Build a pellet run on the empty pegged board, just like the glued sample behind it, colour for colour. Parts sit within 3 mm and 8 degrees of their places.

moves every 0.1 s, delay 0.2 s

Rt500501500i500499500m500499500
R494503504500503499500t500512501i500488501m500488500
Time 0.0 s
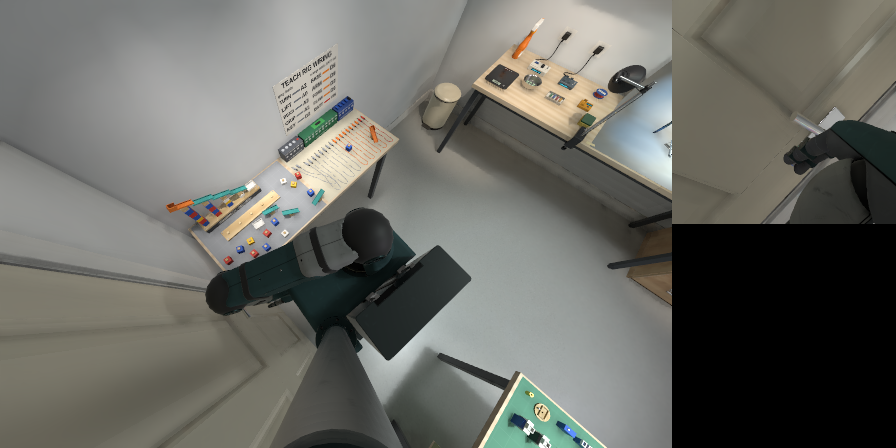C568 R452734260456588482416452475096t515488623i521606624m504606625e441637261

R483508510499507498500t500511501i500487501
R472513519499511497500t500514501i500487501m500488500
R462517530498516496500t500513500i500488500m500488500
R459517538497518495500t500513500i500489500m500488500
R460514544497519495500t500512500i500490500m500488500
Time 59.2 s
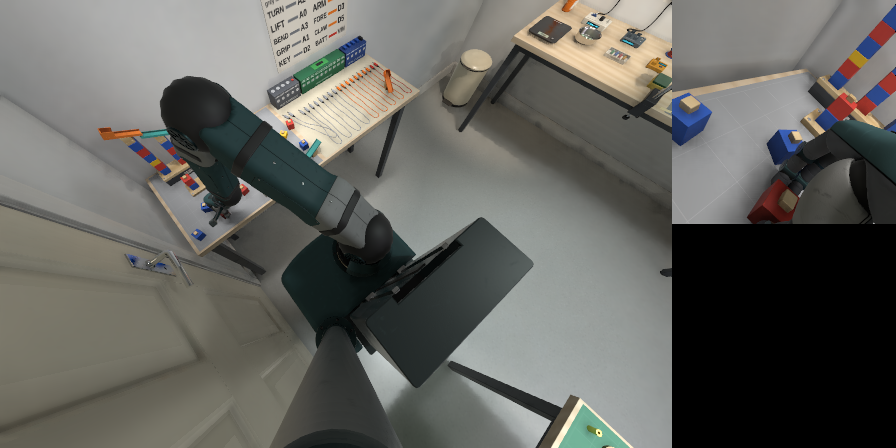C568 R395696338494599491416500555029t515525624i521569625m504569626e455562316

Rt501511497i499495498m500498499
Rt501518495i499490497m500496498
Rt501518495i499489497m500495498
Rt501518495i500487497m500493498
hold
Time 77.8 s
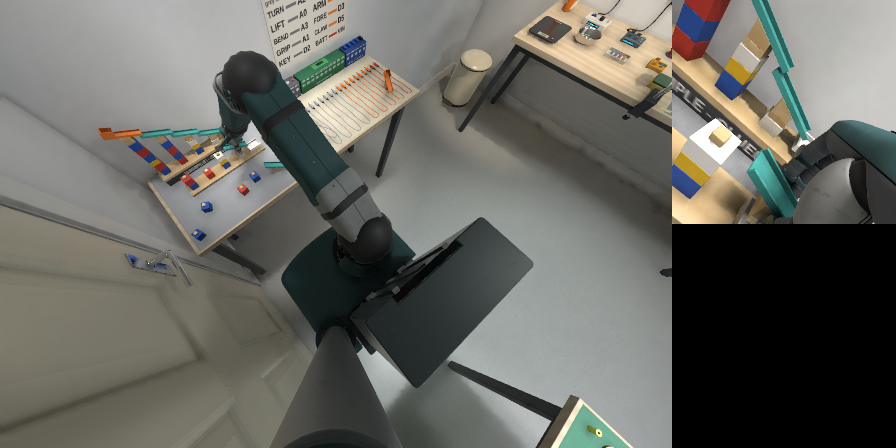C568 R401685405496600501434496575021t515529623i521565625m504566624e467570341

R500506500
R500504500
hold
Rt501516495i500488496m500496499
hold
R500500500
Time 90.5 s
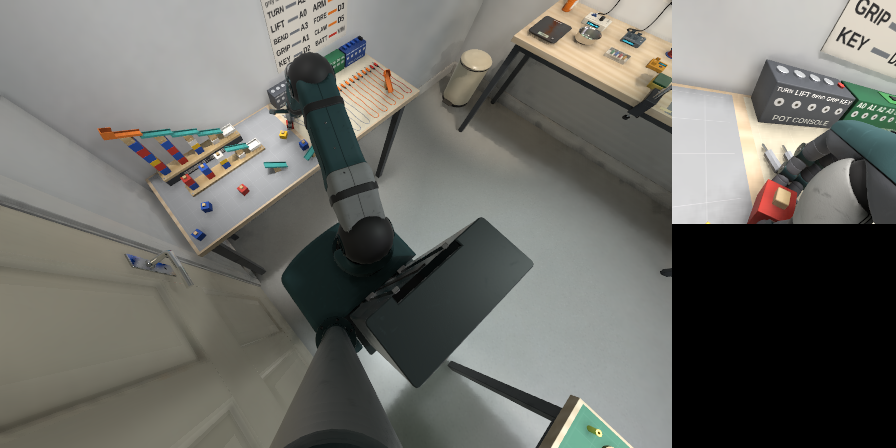C568 R451696448475597499497500600028t515526624i521568625m504570625e490583362

Ri499489497m500494498
Ri499488497
hold
hold
R500492499
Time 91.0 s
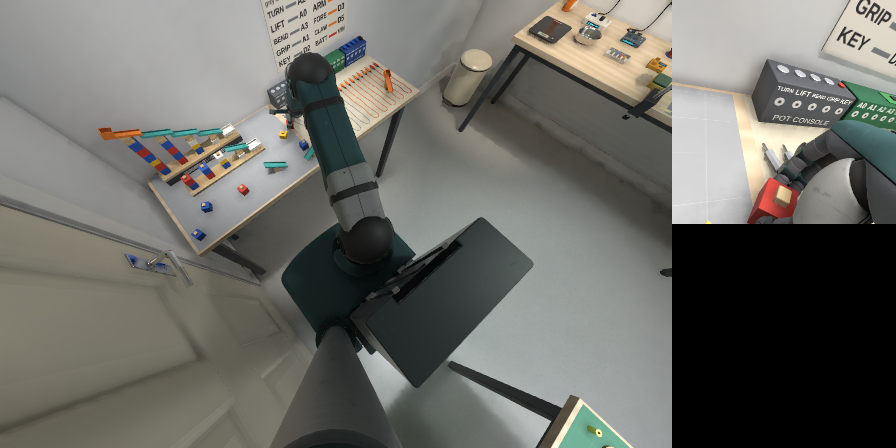C568 R451696448475597499497500600026t516528624i521568625m504570625e490583362

R499482499
R494472494500499500500
R487465487500497500500
R477464476500495500500
R467468467500493500500
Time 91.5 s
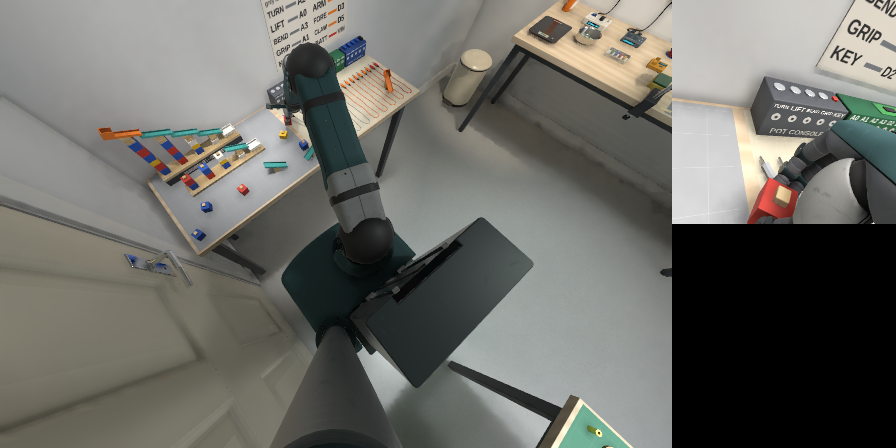C568 R448685445475597499495500600026t516528624i521567625m504570625e490574358

R461475462500491500500
R458481460500490500500
R456485459500490500500
R455488458500490500500
R454492458500490500500
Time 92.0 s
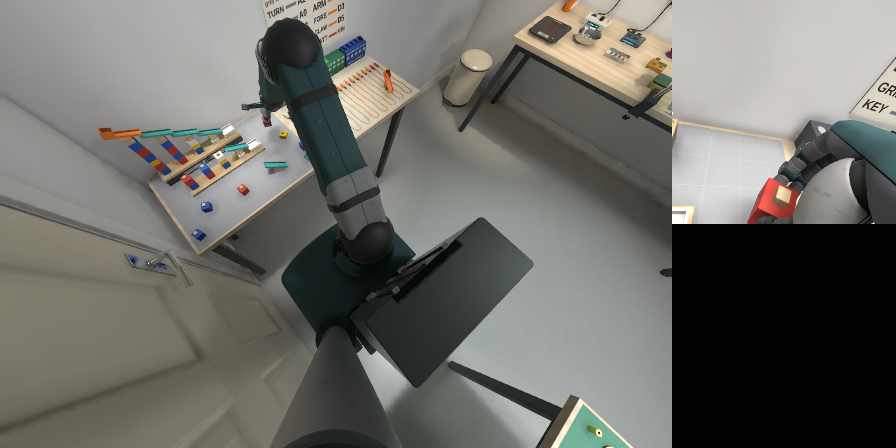C568 R428672426475597496478499598026t516528624i521567625m504570625e483561346

R453494459499490500500
R452495459499489500500
R452496459500489500500
R452497460500489501500
R451499461500490501500
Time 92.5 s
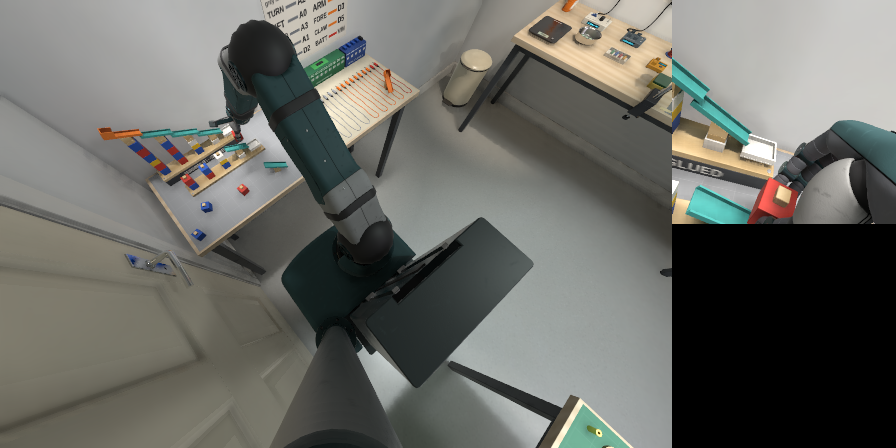C568 R404668403477597491459499591026t516528624i521567625m504570625e474558336

R450501462500490501500
R451502462500490500500
R460505468500492500500
R471508477500494501500t500517495m501494499
R484507487
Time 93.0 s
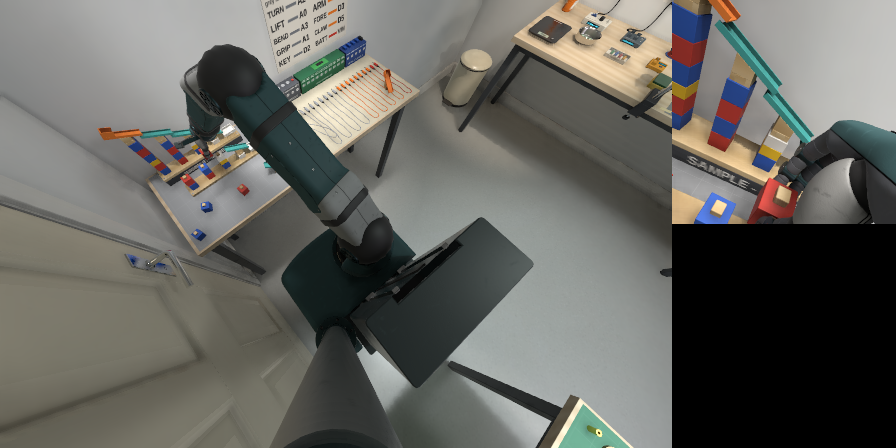C568 R379669384479597487443499582026t516528624i521567625m504570625e463562329

R494502495
R499500498
hold
hold
R499504499499500499500
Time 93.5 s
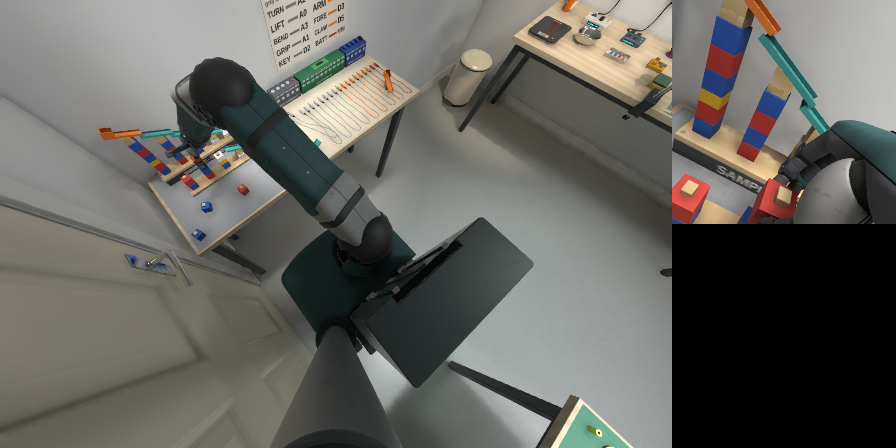C568 R375671381478597486441498581026t515528624i521567625m505570625e460564328

R499509499498501499500
R499511499
R499510500499501500500
R500508500
R500506500
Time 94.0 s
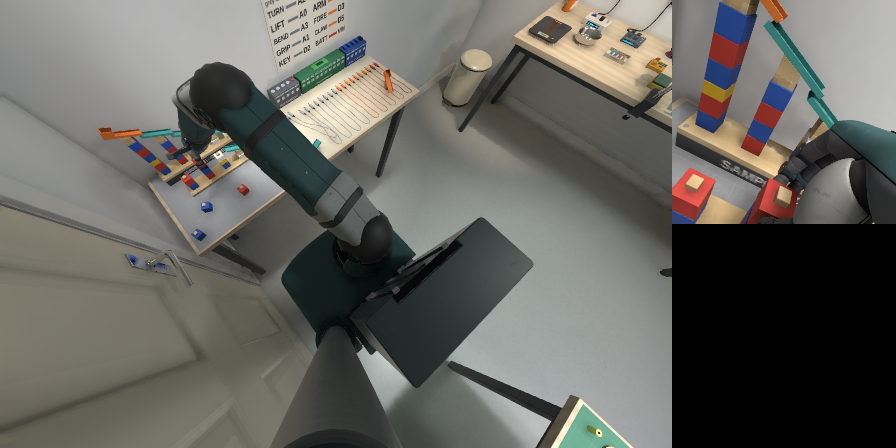C568 R374675380479597484442501582026t515528624i521567625m505570625e459567329

R500506500
R500506500
R501504500t502517495
R501502500
hold
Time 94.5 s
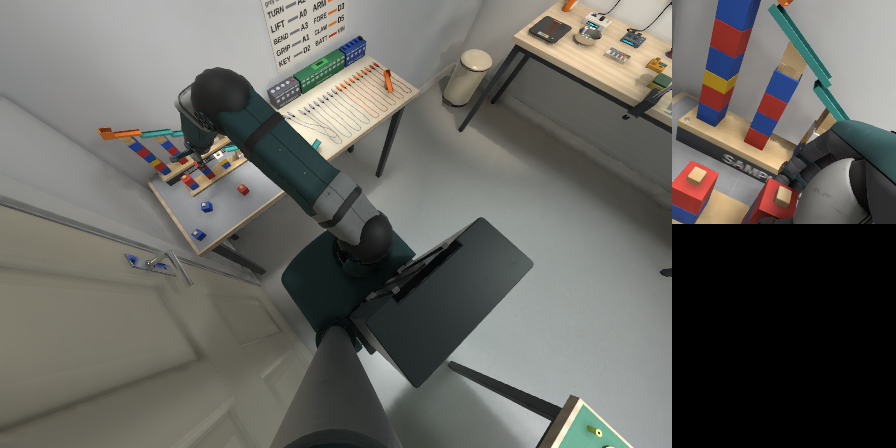C568 R374678380479596484442501582025t515528624i521567625m505570625e458568329

hold
R500500500
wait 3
Rt502516495i500489497
R500501500t501508498i500495499m500497499
R500502500t500499500i500501500m500501500
Rt500498500i500503500m500503500
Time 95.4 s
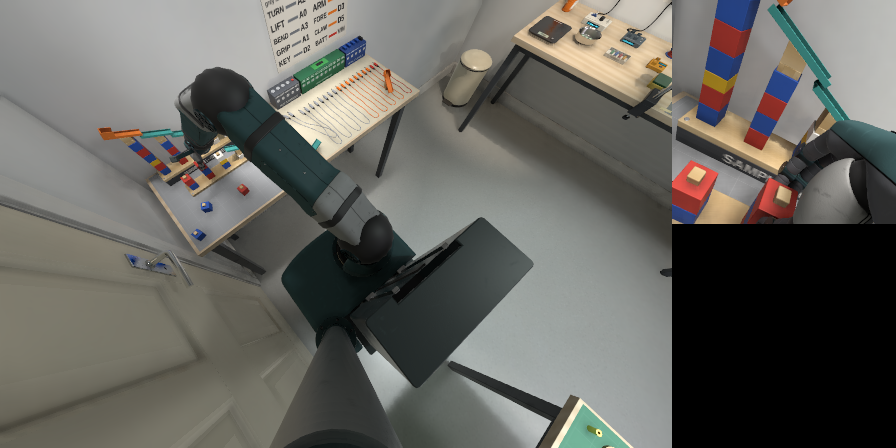C568 R374678380479596484442501582026t515528624i521567625m505570625e458568329

Rt500498500m500503500
R500501500
Rt500499500m500499500
R500494500t500492500i500506500m500504500
R500486500t500491500
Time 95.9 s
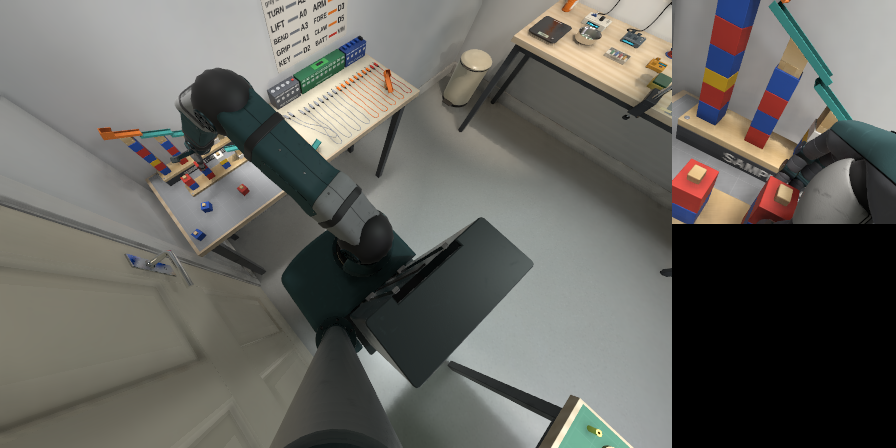C568 R374678380479596484442501582031t516525624i521570625m505573625e458569329

R501478499501499499500i500506500
R500474497502497499500
R499476487505491497500
R499480473508484495500m499501500
R499488464512478494500
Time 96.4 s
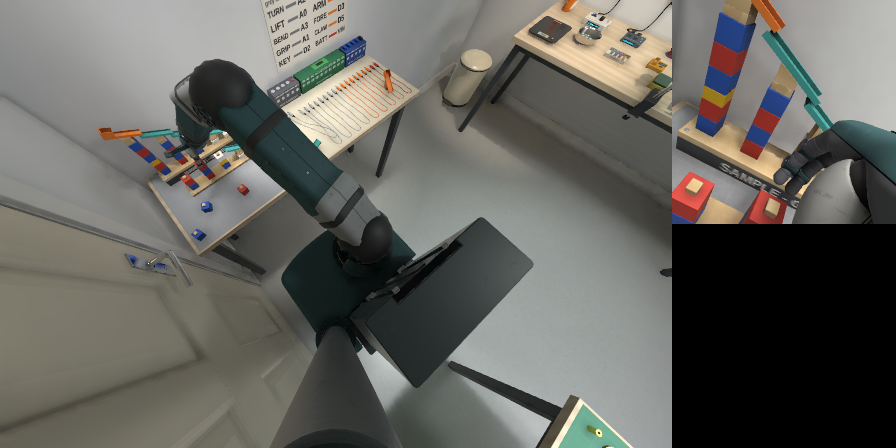C568 R374669379481597486439500579045t515517624i521577625m505577625e461562326

R499496461514475493500
R500502463514474492500
R501505464515474493500
R501508465515474494500
R502513466515475494500
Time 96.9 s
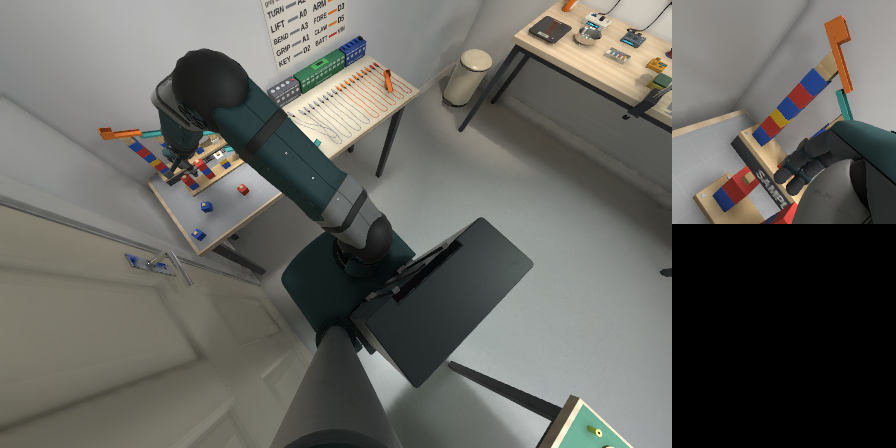C568 R375665361496600505411494545046t515517624i521577625m504578625e462555317

R503521468515475494500
R504530469516475494500
R504533476512481496500
R502532486507489498500
R501523494503495499500
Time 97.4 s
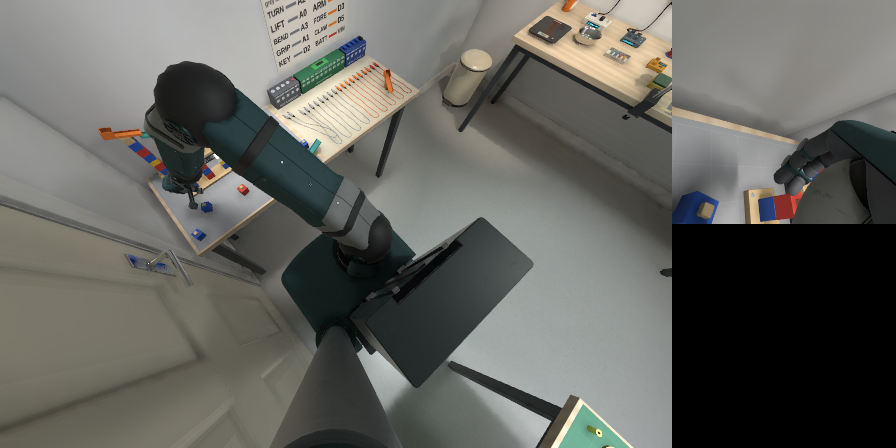C568 R377676345498594533400498498046t515517624i521577625m504578625e457558311

hold
hold
hold
R500502500t500501500m500499500
R500509500t500502500i500499500
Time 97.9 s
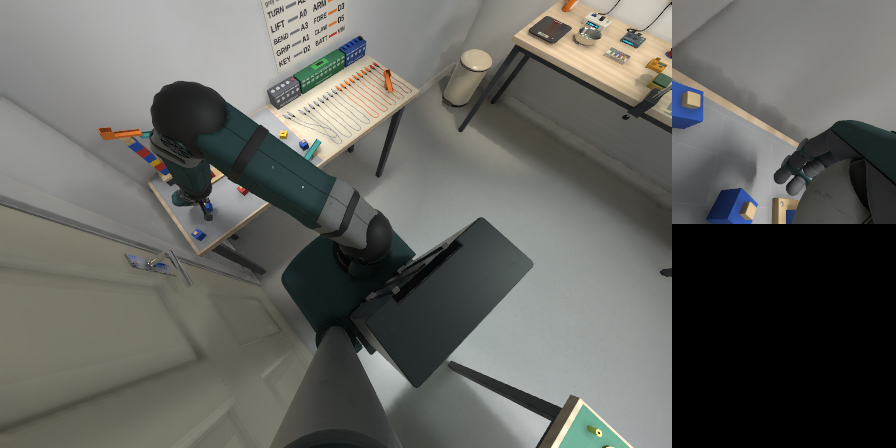C568 R377684343496593537400499491046t515517624i521577625m504578625e454561312

R500515500t500509500i499495500m500497500
R500518500t500502500i500499500m500499500
R500518500t500508499i500495499m500497499
R501515500t500499500i500500501m500499500
R501511500499501500500t500506499i500496500m500498500
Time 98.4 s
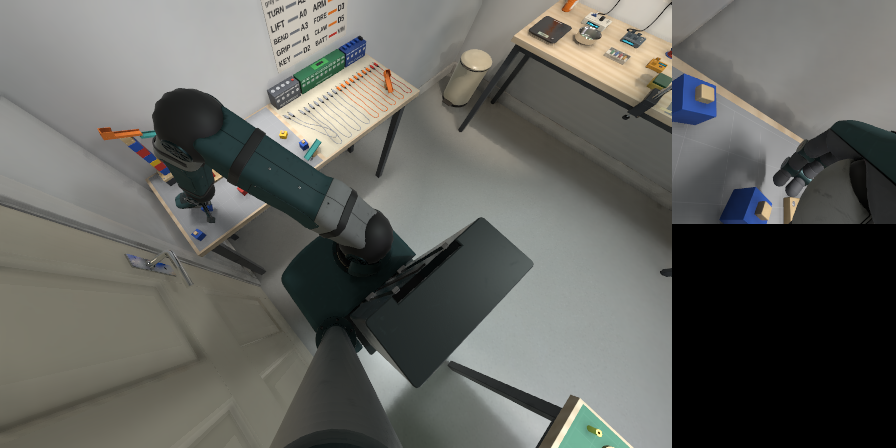C568 R377689343496593537400500492038t516522624i521574625m504575625e451565313

R499506501492509500500t499499501i500498501m500497501
R498502503484519500500t500504500i500496499m500498500
R499500504481523501500t500498501i500499500m500497500
R500499504483523503500
R500500503485522504500
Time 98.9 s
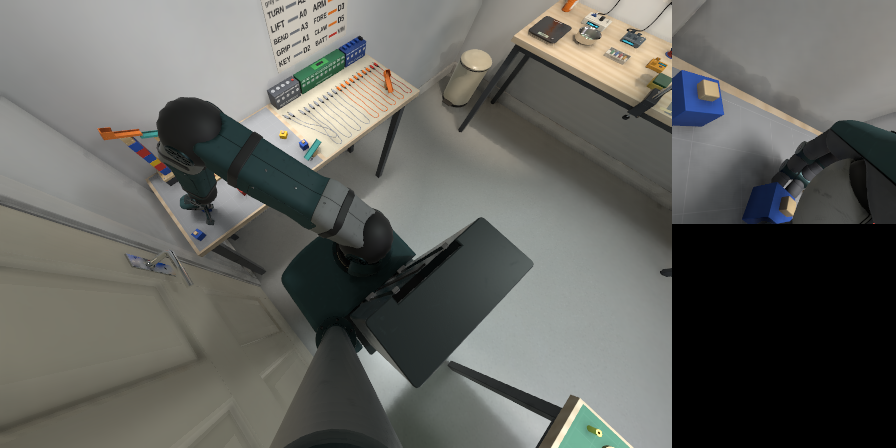C568 R377695343502598522401500510031t515525624i521570625m504572625e450569315

R500500503486521505500
R501501503487519505500
R501501502489518506500
R501501502490517507500
R502501502491515506500
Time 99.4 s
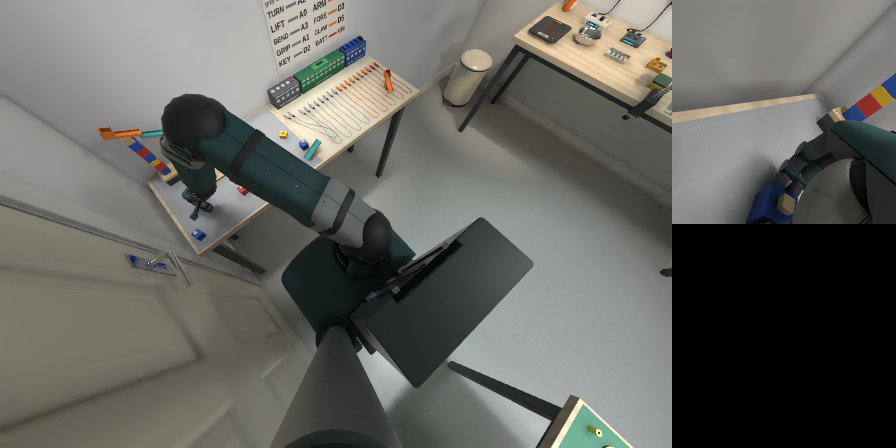C568 R377695344497600494412500548033t515523624i521571625m504571625e450569317

R502501502492512505500
R501501502494510505500t500505500i500496500m500495500
R501501501497506503500
Ri500496500
R501500500500500500500t500506498i500497499m500499499
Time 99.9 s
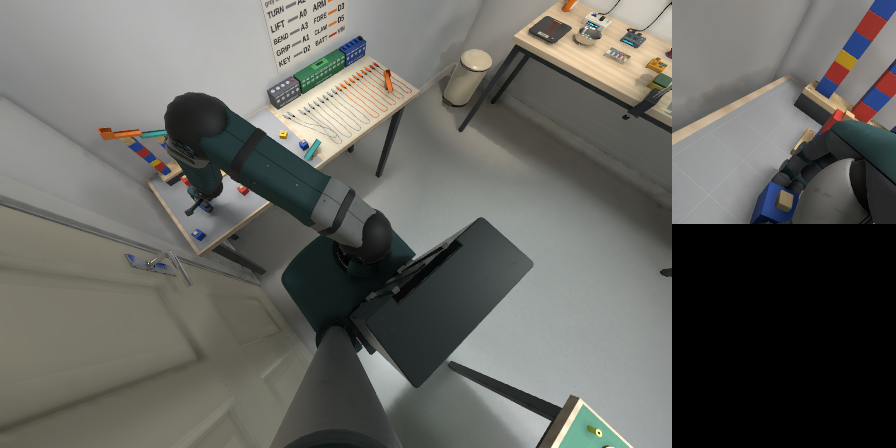C568 R377696344483597482427500568029t515525625i521569625m504569625e450570318

Rt501513496i500493498m500497498
R500500500t501520494i499489497m501495498
Rt501518495
Rt501518495i499488497m500493498
hold
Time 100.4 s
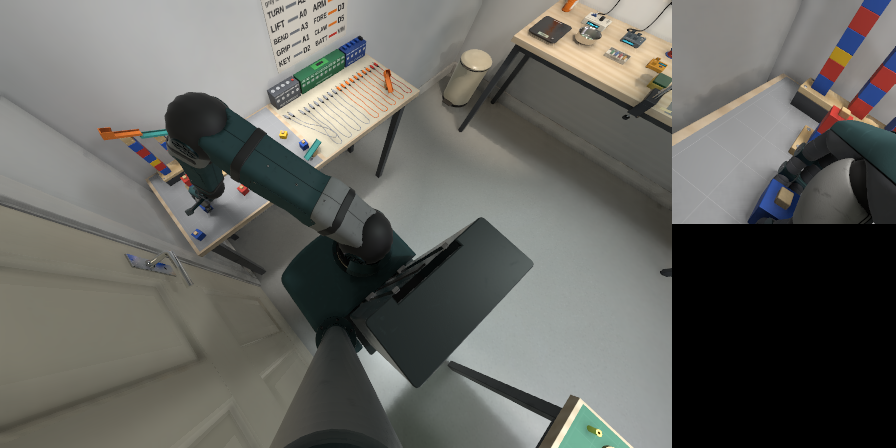C568 R377696344483597482427500568025t516527624i521567625m504568625e450570318

Rm500493498
hold
R500498500
R500490501
R500479503
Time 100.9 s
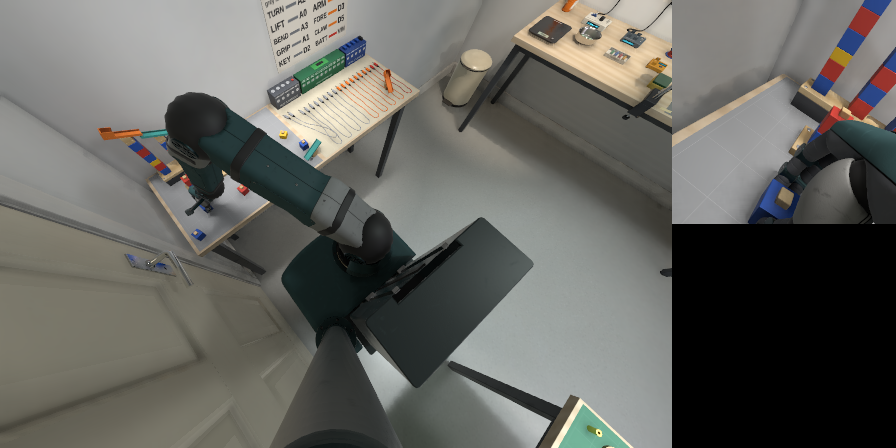C568 R377696344483597482427500568025t515528624i521567625m504568625e450570318

R498467512501501500500
R495459523502501500500
R494455535503502500500
R494456543503502499500
R495460549504503499500
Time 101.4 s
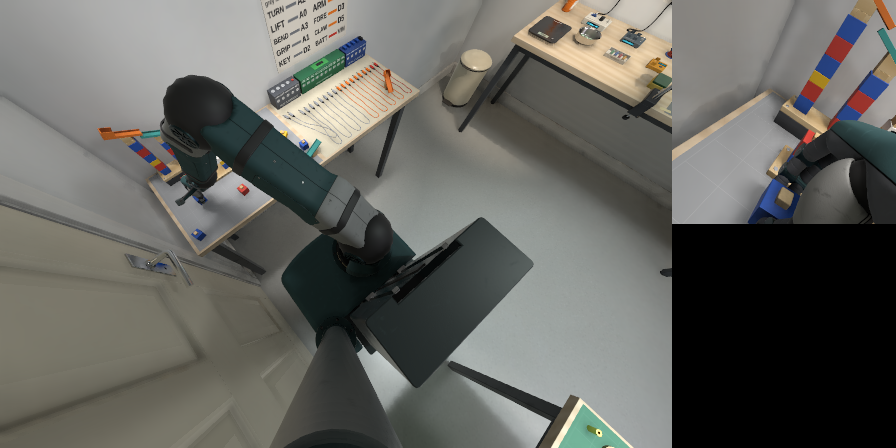C568 R376680351483597484428498569025t515528624i521567625m504567625e458560318

R497468552503503499500
R499481547502504499500
R500493537501504500500
R501499521
hold
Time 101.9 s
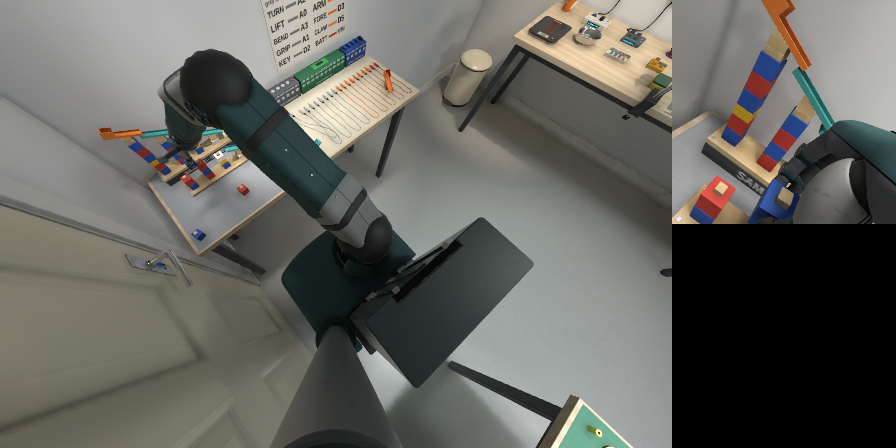C568 R373664376484598490432496574025t515528624i521567625m504567625e462560325

hold
hold
R500500501
hold
R500502500500500500500
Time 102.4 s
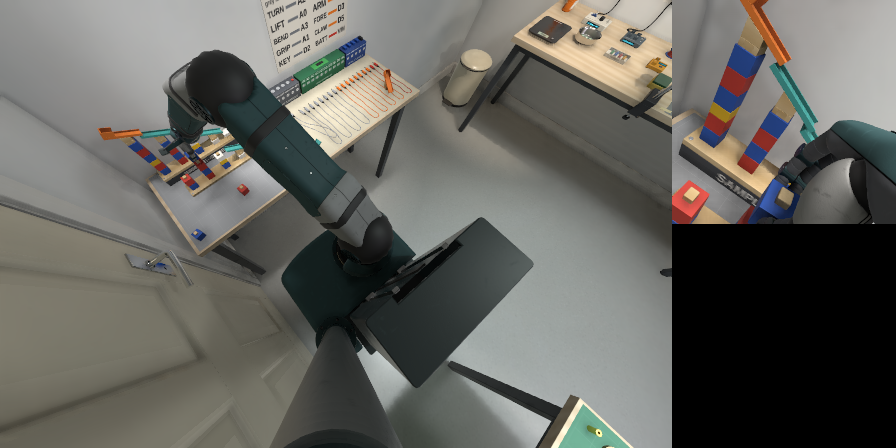C568 R374664380483598491433496574025t515528624i521567625m504567625e462560326

R500507501
R499511501
R500510501
R500508500
R500507500
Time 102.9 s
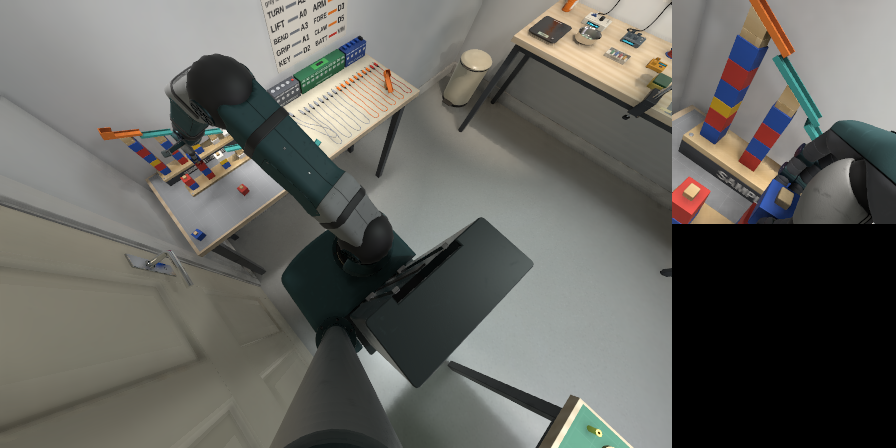C568 R374667380483598491433496574025t515528624i521567625m504567625e461563327

R500506500
R500506500
R500505500
hold
hold
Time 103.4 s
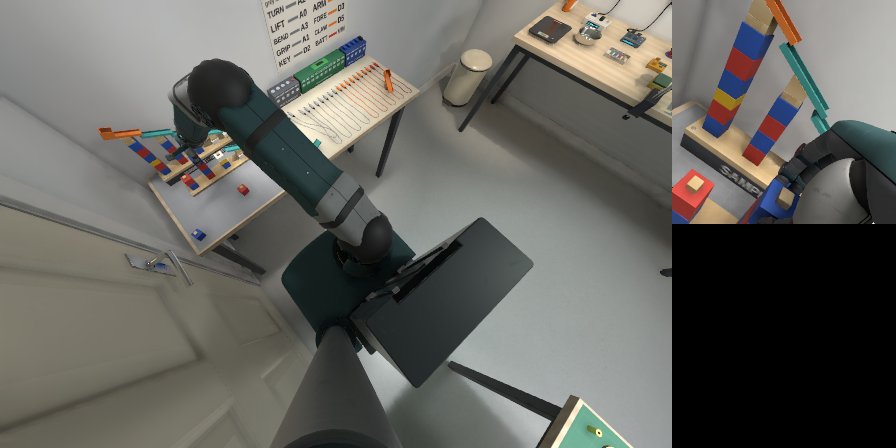C568 R373670380483598491433496574025t515528624i521567625m504568625e460564327

R500500500
hold
hold
hold
Rt501511497i500493498m500496498
Rt500502500i500499500m500499500
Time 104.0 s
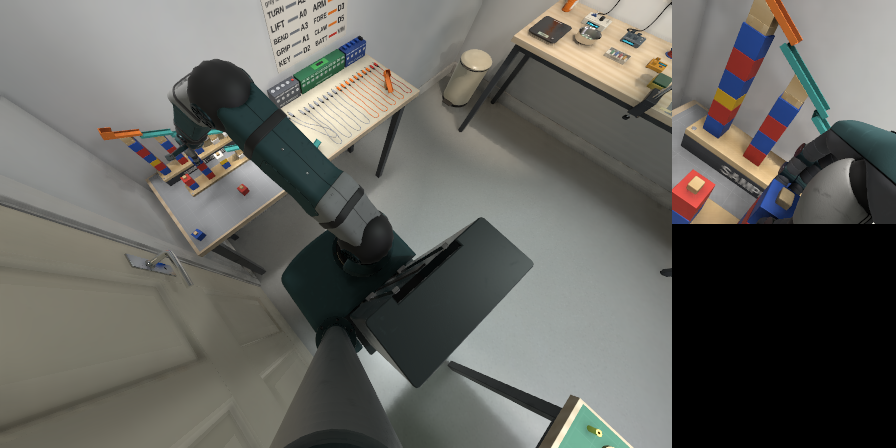C568 R373670380483598491433496574025t515528624i521567625m504568625e460564327

Rt500498500i500502500m500502500
Rt500496500i500504500m500504500
hold
hold
hold
Rt500499500
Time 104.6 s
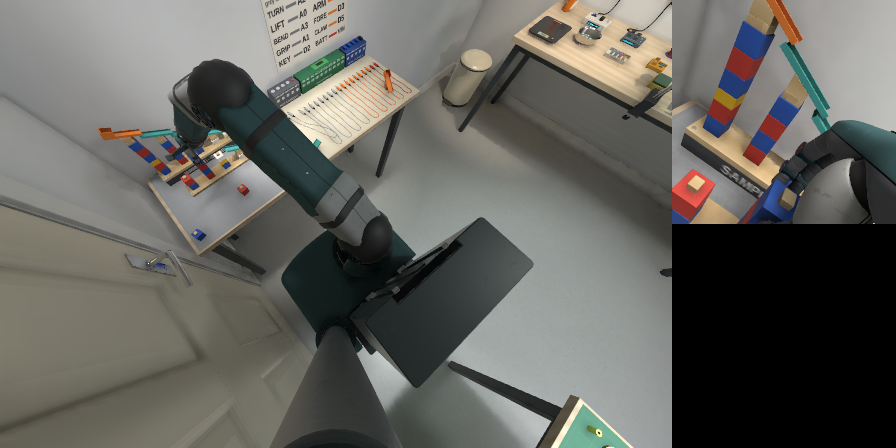C568 R373670380483598491433496574033t515523624i521571625m504572625e460564327

R500497500t500493500i500506500m500506500
R500489500
R503482501
R509480503500501500500
R519483507500502499500
R535489512500504499500
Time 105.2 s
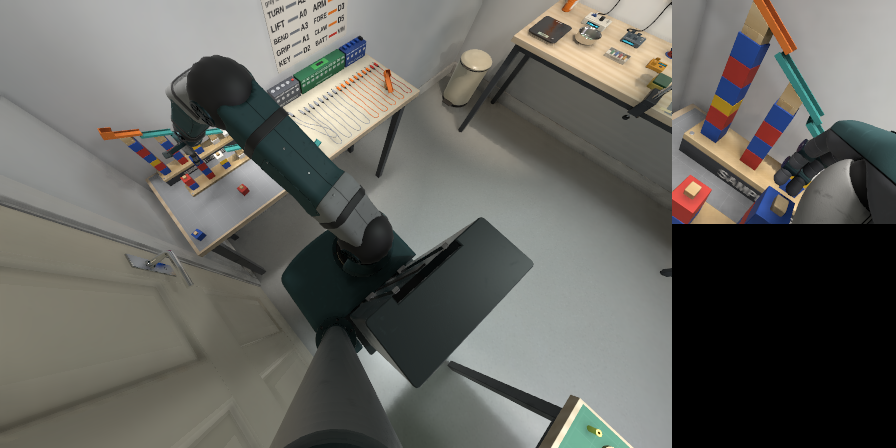C568 R374665381483598491434495575045t515517624i521577625m504577625e463560326

R549495515501505498500
R557499516501505497500
R559502515501505496500
R560504512501505496500
R561507509501505496500
